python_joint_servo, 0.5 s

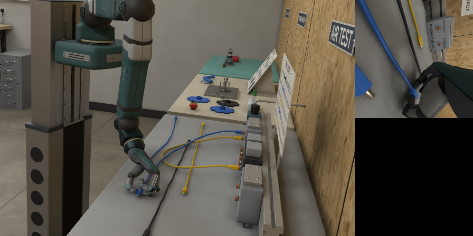R joints 35 77 114 -61 -52, 435 -282 0, 4 -61 -79, 100 7 0, 8, tips 17 28 106, 18 59 107, 6 43 74. Torso joints 857. Base. Camera 978 -1271 582, -39 88 -28, 90 43 9
arm.servo_j([0.608, 1.343, 1.984, -1.066, -0.908])
arm.gripper.move(0.008)
arm.move_thumb(0.017, 0.028, 0.106)
arm.move_index(0.018, 0.059, 0.107)
arm.move_middle(0.006, 0.043, 0.074)
torso.move(0.857)
base.move(0.000, 0.000, 0.000)

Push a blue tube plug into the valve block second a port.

arm.servo_j([0.609, 1.350, 1.980, -1.062, -0.912])
arm.gripper.move(0.006)
arm.move_thumb(0.017, 0.028, 0.107)
arm.move_index(0.018, 0.054, 0.108)
arm.move_middle(0.006, 0.043, 0.073)
